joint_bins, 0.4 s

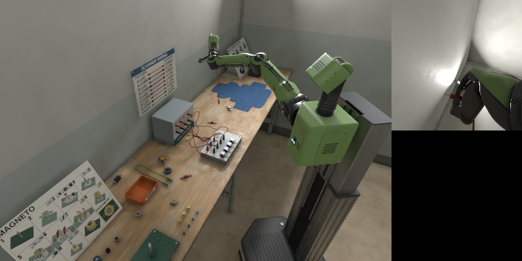R joints -25 109 58 -78 110, 343 -870 538, -19 -96 -22, -5 -21 98, 1, tips 18 35 106, 19 55 108, 6 45 62, -11 43 55. Torso joints 717. Base. Camera 645 751 1059, -9 -79 -61, -99 12 -1

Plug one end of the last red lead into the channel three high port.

109 130 117 146 145 0 128 128 128 128 128 128 128 128 128 128 128 128 128 128 128 128
